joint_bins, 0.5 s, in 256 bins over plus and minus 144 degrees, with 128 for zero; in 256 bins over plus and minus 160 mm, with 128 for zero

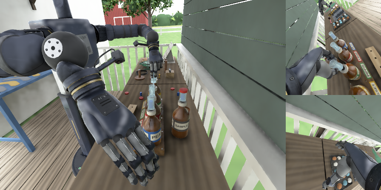R joints 91 65 -90 85 66 -62 44, 631 -440 347, 0 0 -100, 95 -30 0, 96, tips 15 -26 115, 21 120 115, 4 120 116, -13 121 113, -28 116 93. L joints 89 50 -95 110 90 -46 -5, 505 100 312, 2 -3 -100, -44 90 -4, 24, tips 15 -29 124, 24 -68 125, 6 -68 125, -10 -42 56, -22 -42 51. Torso joints 784. Base. Camera 753 -597 583, -37 80 -48, 92 39 -6

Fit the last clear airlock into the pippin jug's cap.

128 128 128 128 128 128 128 255 128 128 128 128 128 128 128 128 128 128 128 128 128 128 128 127 128 128 128 127 129 128 24 128 128 128 128 128 128 128 128 128 128 128 128 128 128 128 128 128 128 128
